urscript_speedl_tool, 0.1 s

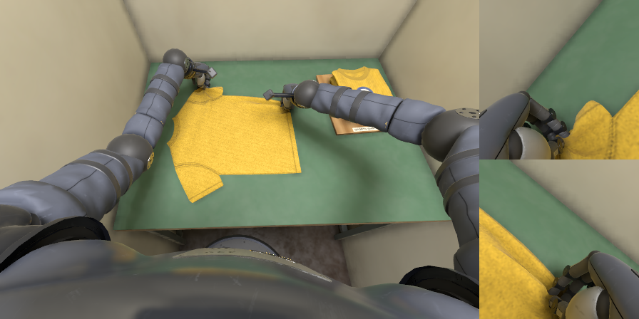R 168 620 528, 0 100 5, 1 -5 100, 0, tips 17 48 121, 23 60 126, 3 57 125, -12 52 122, -27 54 110. L -137 619 624, 0 100 0, -30 0 -95, 0, tips 12 -51 120, 23 -55 126, 4 -59 126, -12 -50 122, -28 -52 109. Base. Head 8 63. Camera 1416, 0 89 45, 100 0 0

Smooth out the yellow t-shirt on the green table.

speedl(in_tool([-0.004, 0.000, -0.007, 0.00, 0.00, 0.00]), a=5) # right
rq_move(255) # right
set_thumb([0.000, 0.000, 0.000]) # right
set_index([0.000, 0.000, 0.000]) # right
set_middle([0.000, 0.000, 0.000]) # right
set_ring([0.000, 0.000, 0.000]) # right
set_little([0.000, 0.000, 0.000]) # right
speedl(in_tool([-0.001, 0.006, -0.021, 0.01, 0.00, -0.05]), a=5) # left
rq_move(255) # left
set_thumb([0.000, 0.000, 0.000]) # left
set_index([0.000, 0.000, 0.000]) # left
set_middle([0.000, 0.000, 0.000]) # left
set_ring([0.000, 0.000, 0.000]) # left
set_little([0.000, 0.000, 0.000]) # left
set_base([0.000, 0.000, 0.00])
set_head([0.00, 0.00])
